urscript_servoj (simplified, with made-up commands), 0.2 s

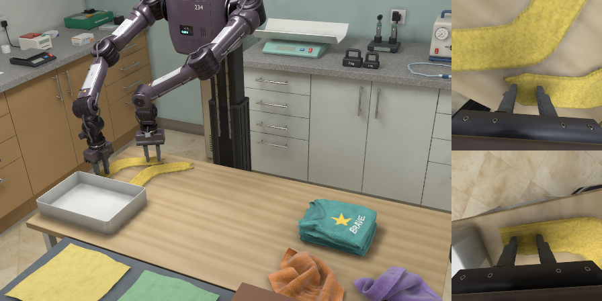R joints 60 20 -85 42 -65 -14 23, 565 -205 14, 0 0 -100, -100 9 0, 34. L joints 66 -8 -112 63 -63 -13 12, 390 -86 18, 0 0 -100, 50 -87 0, 34. Torso joints 880. Base. Camera 1760 1062 985, -76 -45 -47, -48 88 -5
right: servoj([1.0539, 0.3486, -1.4878, 0.7304, -1.1293, -0.2416, 0.3986])
right: rq_move(177)
left: servoj([1.1488, -0.1412, -1.9615, 1.0970, -1.0921, -0.2336, 0.2123])
left: rq_move(176)
set_torso([0.880])
set_base([0.000, 0.000, 0.0000])

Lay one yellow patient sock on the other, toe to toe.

right: servoj([1.0507, 0.3425, -1.4906, 0.7180, -1.1242, -0.2392, 0.3935])
left: servoj([1.1465, -0.1430, -1.9634, 1.0890, -1.0894, -0.2313, 0.2077])
set_base([0.000, 0.000, 0.0002])
